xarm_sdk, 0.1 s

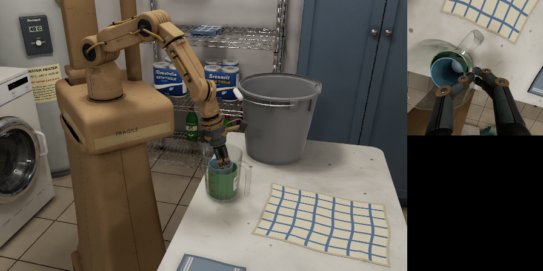R 413 218 142, 12 23 -97, 90 -44 0, 0, tips 0 -7 121, 10 2 122, -10 2 122. Camera 1192 -298 693, -78 45 -44, 50 86 -1
arm.set_servo_cartesian([413.3, 217.8, 141.5, 179.8, -15.0, 64.1])
arm.set_gripper_position(0)
arm.move_thumb(0.0, -7.3, 120.7)
arm.move_index(9.7, 2.4, 122.3)
arm.move_middle(-9.7, 2.2, 122.2)

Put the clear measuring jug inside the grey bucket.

arm.set_servo_cartesian([413.2, 218.8, 146.7, 180.6, -15.1, 63.6])
arm.move_thumb(0.0, 17.3, 104.4)
arm.move_index(9.7, -17.6, 109.3)
arm.move_middle(-9.7, -17.5, 110.2)
